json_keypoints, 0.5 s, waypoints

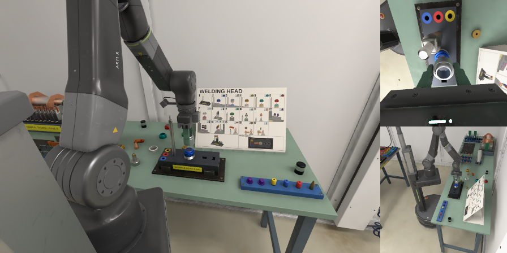R 336 -255 143, 0 0 -100, 91 -41 0, 43. Base. Camera -247 -154 504, 87 -16 -46, -22 -97 -6
{"arm": {"points": [335.8, -254.4, 262.8, 307.4, -242.0, 142.7, 364.8, -267.6, 142.9]}, "base": [0.0, 0.0, 0.000]}

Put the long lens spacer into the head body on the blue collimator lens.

{"arm": {"points": [332.1, -252.5, 240.1, 307.9, -241.2, 120.0, 356.9, -263.9, 120.2]}, "base": [0.1, 0.0, 0.000]}
